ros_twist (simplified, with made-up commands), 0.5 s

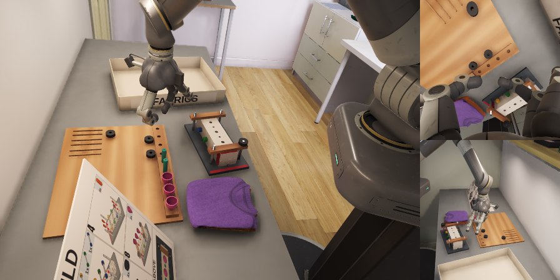R 600 -62 116, 0 -1 -100, -22 -98 1, 30, tips 0 -28 158, 30 124 157, 0 26 161, -30 125 157. Camera 368 574 588, 10 -77 -62, -96 -23 14

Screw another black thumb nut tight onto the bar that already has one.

twist: {linear: {x: 0.163, y: 0.018, z: -0.030}, angular: {x: -0.01, y: 0.01, z: 1.33}}
gripper: {position: 0.031}
thumb: {thumb_x: 0.000, thumb_y: 0.000, thumb_z: 0.000}
index: {index_x: 0.000, index_y: 0.000, index_z: 0.000}
middle: {middle_x: 0.000, middle_y: 0.000, middle_z: 0.000}
ring: {ring_x: 0.000, ring_y: 0.000, ring_z: 0.000}
